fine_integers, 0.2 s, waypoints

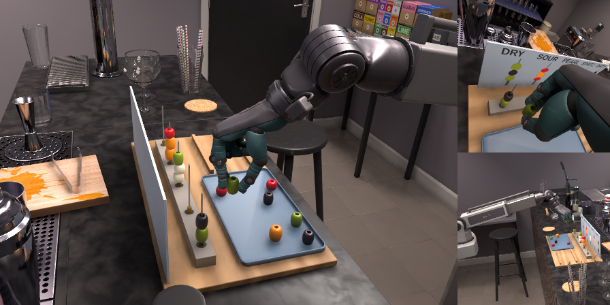R 777 -218 136, 12 7 -99, 56 -83 1, 13, tips 15 33 122, 23 61 123, 7 60 123, -8 29 69, -17 31 62. Base. Camera 1088 220 471, -50 -73 -47, -84 55 4
77677,-21802,13598,-29632,-9072,-2108,1274,1517,3274,12211,2312,6142,12264,655,5955,12329,-792,2907,6945,-1708,3092,6161,0,0,0

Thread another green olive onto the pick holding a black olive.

81357,-22040,15321,-29567,-9051,-2079,0,1577,3889,12007,2292,5882,12208,639,5615,12206,-804,2911,6768,-1645,3111,6207,3,29,1
